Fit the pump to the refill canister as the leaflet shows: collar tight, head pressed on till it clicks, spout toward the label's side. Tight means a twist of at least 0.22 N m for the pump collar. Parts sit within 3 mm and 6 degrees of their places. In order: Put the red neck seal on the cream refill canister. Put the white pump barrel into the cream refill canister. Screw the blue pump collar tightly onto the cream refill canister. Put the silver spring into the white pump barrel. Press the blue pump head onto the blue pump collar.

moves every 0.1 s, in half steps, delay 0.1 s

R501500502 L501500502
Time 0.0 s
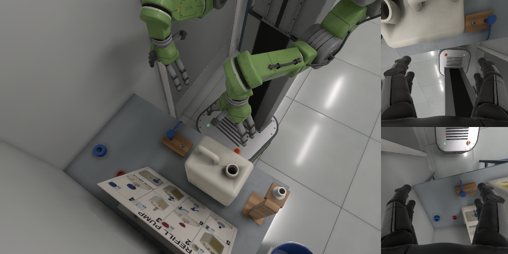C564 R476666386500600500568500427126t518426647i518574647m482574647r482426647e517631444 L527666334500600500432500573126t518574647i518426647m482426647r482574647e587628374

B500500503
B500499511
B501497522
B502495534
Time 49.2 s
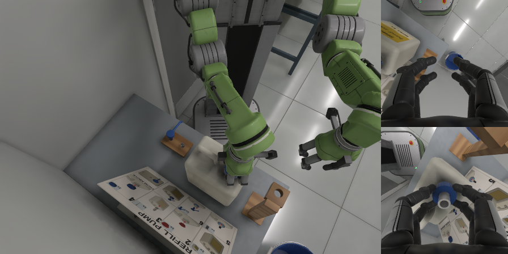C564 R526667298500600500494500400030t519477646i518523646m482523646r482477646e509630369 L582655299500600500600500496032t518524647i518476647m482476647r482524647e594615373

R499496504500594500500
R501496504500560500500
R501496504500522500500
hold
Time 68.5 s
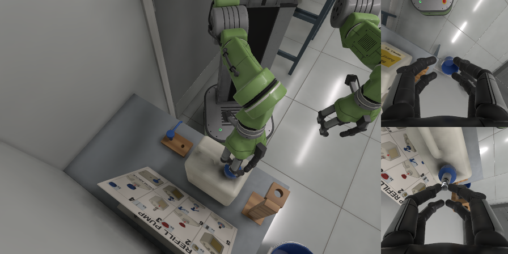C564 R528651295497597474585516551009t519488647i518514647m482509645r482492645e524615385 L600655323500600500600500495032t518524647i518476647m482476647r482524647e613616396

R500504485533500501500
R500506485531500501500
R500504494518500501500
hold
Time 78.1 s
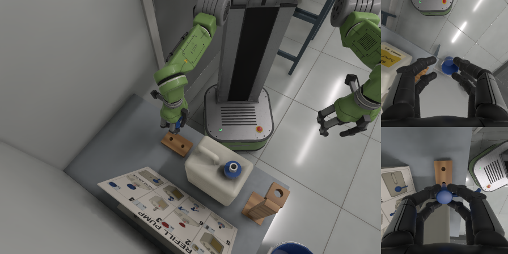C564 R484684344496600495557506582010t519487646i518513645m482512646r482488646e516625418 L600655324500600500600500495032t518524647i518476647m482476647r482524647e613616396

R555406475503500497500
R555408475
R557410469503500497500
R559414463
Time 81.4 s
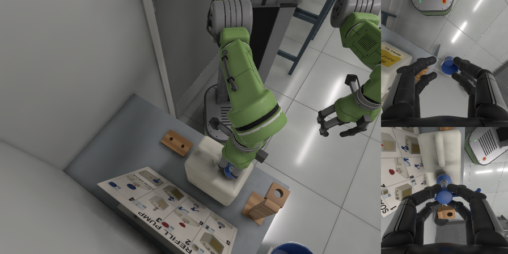C564 R526647298502600501563498578010t519487645i518513645m482512646r482488646e523601372 L600655323500600500600500495032t518524647i518476647m482476647r482524647e613616396

R499520502
R501522502
R501522502
R501516504
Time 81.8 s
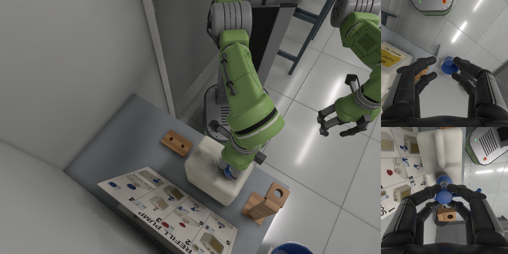C564 R526651297502600501563498578009t519487645i518512645m482512646r482488646e523603372 L600655324500600499600500495032t518524647i518476647m482476647r482524647e613616396

R499520504
R499522504
hold
hold
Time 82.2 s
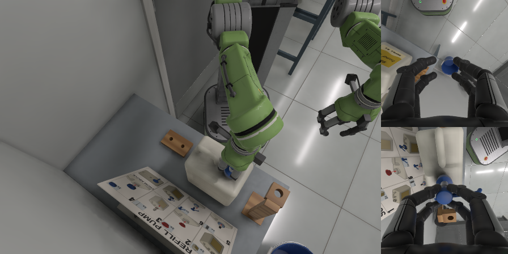C564 R526652297502600501563498578009t519487645i518512645m482511645r482488645e523604372 L600655324500600499600500495032t518524647i518476647m482476647r482524647e613616396

R499506504
R501500504
R501496504
R501492504
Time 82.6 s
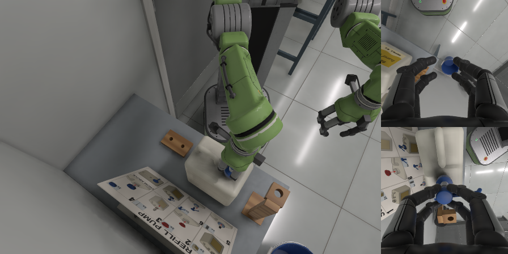C564 R526652297502600501563498578009t519487645i518512645m482511646r482488645e523604372 L600655323500600500600500495032t518524647i518476647m482476647r482524647e613616396

hold
hold
Rt500504499i500495499m500494498r500506498
R499494502t500501499i500498499m500498499r500502499
Rt500499500i500501500m500501500r500499500
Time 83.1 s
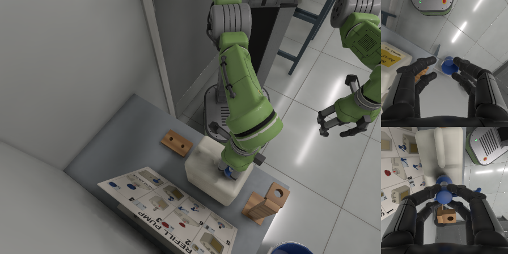C564 R526652297502600501563498578010t519487646i518512646m482512646r482487646e523604373 L600655323500600500600500495032t518524647i518476647m482476647r482524647e613616396

Rm500501500r500499500
Rt500498500i500502500m500502500r500498500
R501494502t500497500i500502500m500502500r500498500
R501484502t500493500i500506500m500508500r500493500
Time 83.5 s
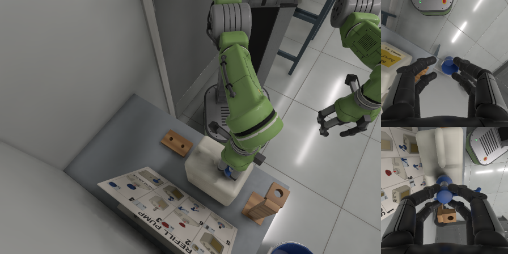C564 R526652297502600501563498578014t519485646i518515646m482514646r482486646e523604373 L600655323500600500600500495032t518524647i518476647m482476647r482524647e613616396

R499472504t500488501i500514500m500514500r500488500
R490456505t500484501i500518500m500518500r500483500
R476448510500502500500t499486500i500515500m500515500r500485500
R447460516500508500500t499491500
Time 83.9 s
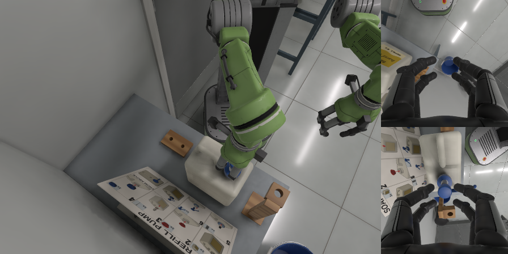C564 R525644298502600501563498578043t519471647i518529646m482529646r482472646e522601372 L600655323500600500600500495032t518524647i518476647m482476647r482524647e613616396

R422480523502514501500r500495500
R407494525502518501500m500502500
R407496525500518500500
R416496523500516500500
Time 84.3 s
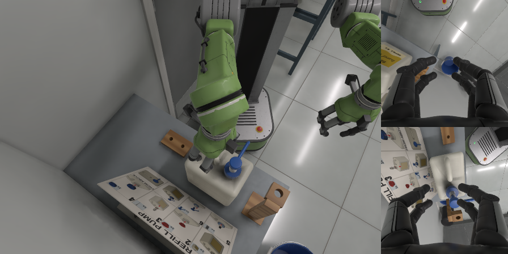C564 R508641302502600501571498571054t518465646i518535646m482535646r482465646e516599375 L600655324500600500600500495032t518524647i518476647m482476647r482524647e613616396

R429498521502514501500
R448498514501512502500
R467498511499508502500
R486498506
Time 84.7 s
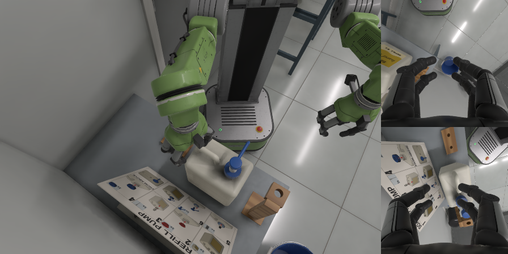C564 R494640306502600501578498563054t518465646i518535646m482535646r482465646e509599378 L599655323500600500600500495032t518524647i518476647m482476647r482524647e613616396

hold
R501498502
hold
hold
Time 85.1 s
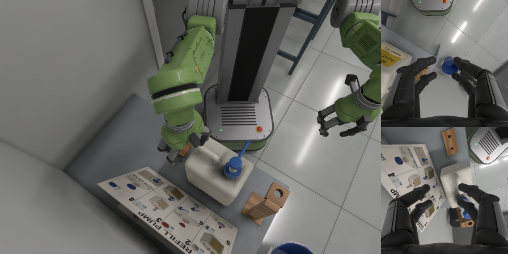C564 R493640306502600501578498563054t518465646i518535646m482535646r482465646e509599378 L600655323500600500600500495032t518524647i518476647m482476647r482524647e613616396

hold
R501498504
hold
hold
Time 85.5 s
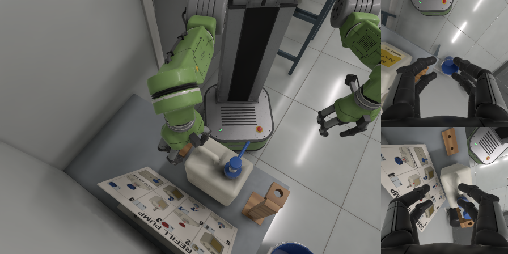C564 R493640306502600501578498563054t518465646i518535646m482535646r482465646e509599378 L599655323500600500600500495032t518524647i518476647m482476647r482524647e613616396

hold
hold
hold
hold
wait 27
done
